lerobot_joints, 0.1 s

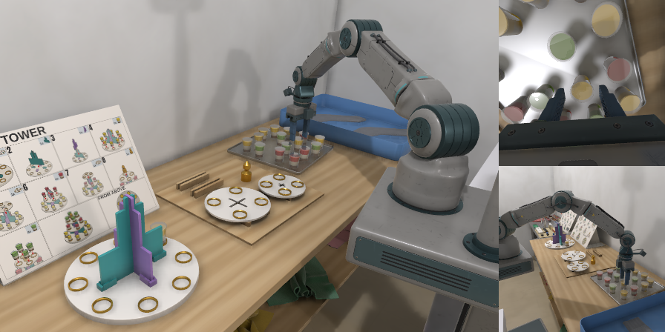R joints 43 64 0 63 0 53 -20, 545 -451 61, -1 -1 -100, -38 -92 1, 54. Torso joints 579. Camera 30 962 630, 41 -81 -43, -88 -47 6
{"j1.pos": 42.6, "j2.pos": 63.9, "j3.pos": -0.4, "j4.pos": 62.6, "j5.pos": -0.2, "j6.pos": 53.5, "j7.pos": -20.2, "grip.pos": 49, "t1.pos": 579.1}

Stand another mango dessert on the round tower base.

{"j1.pos": 42.5, "j2.pos": 65.4, "j3.pos": -0.4, "j4.pos": 62.1, "j5.pos": -0.1, "j6.pos": 52.4, "j7.pos": -20.1, "grip.pos": 49, "t1.pos": 579.3}
